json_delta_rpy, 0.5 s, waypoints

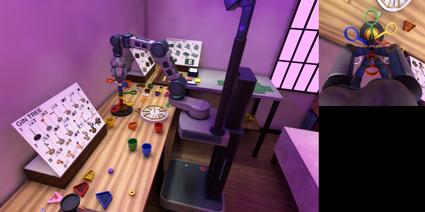R 641 -58 274, 0 0 -100, 29 96 0, 20, tips 0 -20 156, 19 0 156, 0 19 156, -19 0 157. Base. Camera 102 1100 802, 17 -84 -51, -97 -23 4

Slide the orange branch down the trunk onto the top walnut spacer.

{"arm": {"position": {"x": -0.5, "y": 0.0, "z": -0.3}, "grip": 0.18, "thumb": {"thumb_x": 0.0, "thumb_y": -5.9, "thumb_z": 0.5}, "index": {"index_x": 6.1, "index_y": 0.0, "index_z": 0.4}, "middle": {"middle_x": 0.0, "middle_y": 5.3, "middle_z": 0.5}, "ring": {"ring_x": -6.2, "ring_y": 0.0, "ring_z": 0.4}}}
